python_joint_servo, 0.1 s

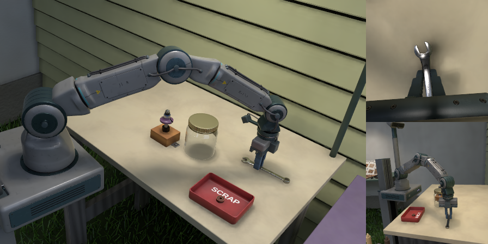R joints 26 63 -15 56 16 63 41, 636 -367 14, 1 1 -100, 99 16 1, 14. Torso joints 588. Base. Camera -291 -865 763, 62 59 -52, 73 -67 11
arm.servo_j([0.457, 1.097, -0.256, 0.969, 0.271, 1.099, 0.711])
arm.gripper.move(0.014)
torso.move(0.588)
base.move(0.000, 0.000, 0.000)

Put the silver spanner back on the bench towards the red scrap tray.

arm.servo_j([0.453, 1.101, -0.261, 0.968, 0.267, 1.098, 0.718])
arm.gripper.move(0.000)
base.move(0.000, 0.000, -0.001)
